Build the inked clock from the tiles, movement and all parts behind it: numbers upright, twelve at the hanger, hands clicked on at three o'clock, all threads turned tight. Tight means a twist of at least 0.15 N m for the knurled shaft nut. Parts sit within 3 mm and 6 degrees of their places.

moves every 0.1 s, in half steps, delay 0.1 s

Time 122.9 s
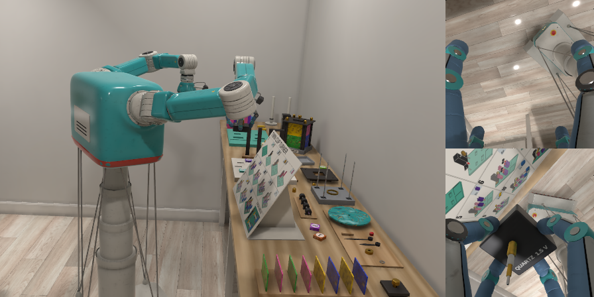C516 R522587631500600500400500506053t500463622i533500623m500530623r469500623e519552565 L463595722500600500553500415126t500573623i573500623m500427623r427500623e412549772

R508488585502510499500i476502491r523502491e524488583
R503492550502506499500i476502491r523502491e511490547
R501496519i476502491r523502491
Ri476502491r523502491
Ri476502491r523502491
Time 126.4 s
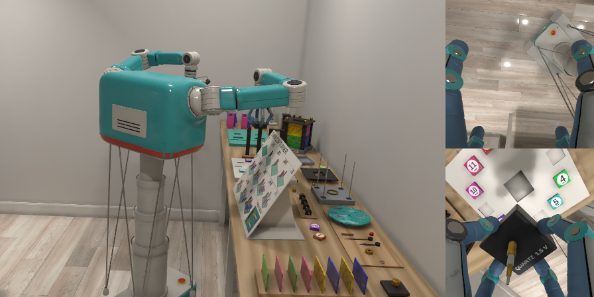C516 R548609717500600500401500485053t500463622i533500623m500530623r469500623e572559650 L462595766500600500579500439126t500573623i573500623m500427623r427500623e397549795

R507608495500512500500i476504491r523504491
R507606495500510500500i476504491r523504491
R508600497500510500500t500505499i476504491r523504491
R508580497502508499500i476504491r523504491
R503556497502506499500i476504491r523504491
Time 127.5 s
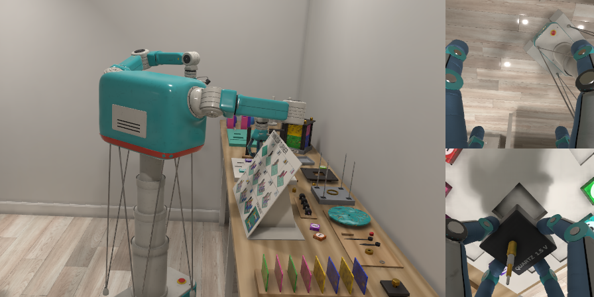C516 R551644716500600500400500496053t500463622i533500623m500530622r469500623e572577648 L462595766500600500579500439126t500573623i573500623m500427623r427500623e397549795

R512528487i476504491r523504491e500508489
R512538487i476504491r523504491e499510496
R507538491i476504491r523504491
R502530495i476504491r523504491
R499522498i476504491r523504491
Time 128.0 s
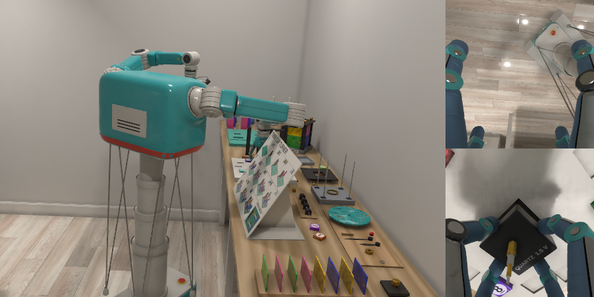C516 R553653714500600500400500497053t500463622i533500623m500530622r469500623e572579647 L462595766500600500579500439126t500573623i573500623m500427623r427500623e397549795

R499518498i476504491r523504491
R497514499i476504491r523504491
R498510501i476504490r523504491
Ri476504490r523504491
Ri476504491r523504491
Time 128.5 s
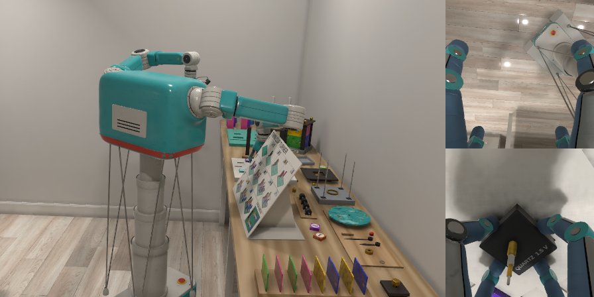C516 R553657714500600500400500497053t500463622i533500623m500530622r469500622e572582647 L462595766500600500579500439126t500573623i573500623m500427623r427500623e397549795

Ri476504491r523504491
Rt500504499i482503494m500483494r517503494
Rt500501500i494501499m500494499r506501499
Rt500499500i501500500m500501500r499500500
Rt500498500i502500500m500502500r498500500
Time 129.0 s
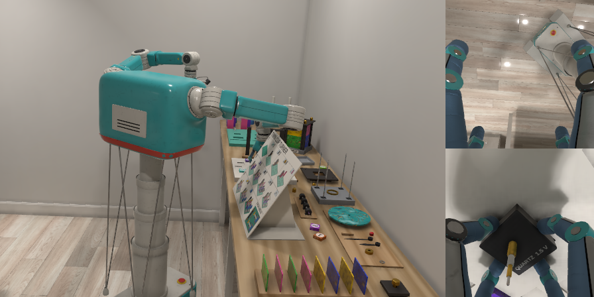C516 R553657714500600500400500497055t500462622i533500623m500531623r468500623e572582647 L462595766500600500579500439126t500573623i573500623m500427623r427500623e397549795

Rt500497500i503500500m500503500r497500500
Rt500496500i504500500m500503500r497500500
Rt500498500m500503500
Rt500501500i504500500m500503500
hold
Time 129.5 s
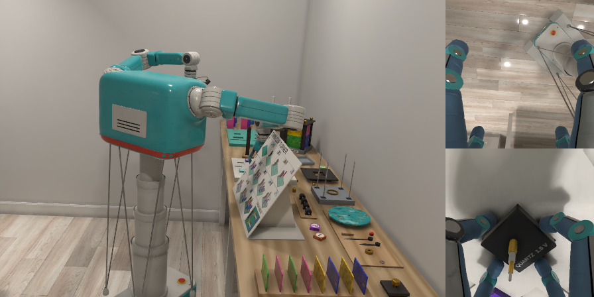C516 R553657714500600500400500497062t500459622i537500622m500534623r464500623e572582647 L462595766500600500579500439126t500573623i573500623m500427623r427500623e397549795

Rm500502500
Ri503500501m500502500
hold
R499494498i502500501
R499476498m500499500
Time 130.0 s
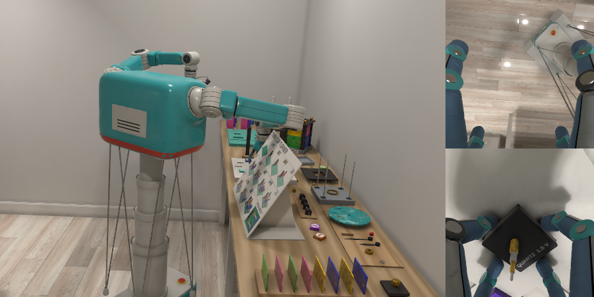C516 R553657714500600500400500497062t500461622i539500623m500536623r464500623e572582647 L462595766500600500579500439126t500573623i573500623m500427623r427500623e397549795

R500450500i502500500m500502500r497500500
R496420506t500499500m500504500r496500500
R489402517500496500500t500499501r496500500
R473414542500488500500r497500500
R453440562500480500500
